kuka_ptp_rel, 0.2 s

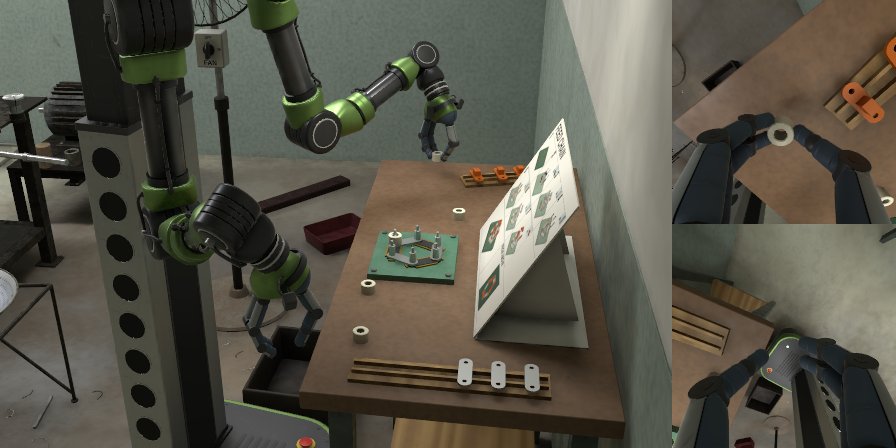R joints 43 -6 128 43 -110 116, 360 -385 98, 0 0 -100, -77 -64 0, 33, tips 0 -26 145, 12 24 146, -12 24 146. L joints 58 9 103 42 -106 107, 371 549 56, -1 0 -100, 87 -49 0, 19, tips 0 17 145, 12 -19 146, -12 -19 146. Torso joints 656. Base. Camera 825 -1350 820, -32 84 -44, 94 35 -3

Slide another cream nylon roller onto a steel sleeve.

R: GRIP(32.3)
L: PTP_REL {A1 -4.30, A2 -2.78, A3 4.84, A4 -0.26, A5 -1.50, A6 2.88}
L: GRIP(3.9)
